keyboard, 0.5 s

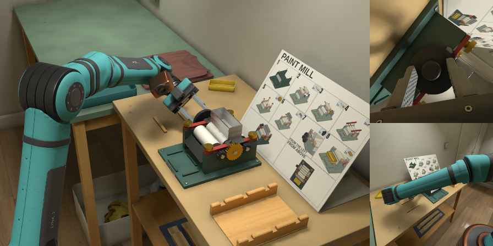R 54 768 1216, 65 37 -66, 69 -64 33, 44. Camera 844, 0 55 84, 100 -1 0

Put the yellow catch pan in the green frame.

> a6 r9 w70 k7 q22 j19 z19
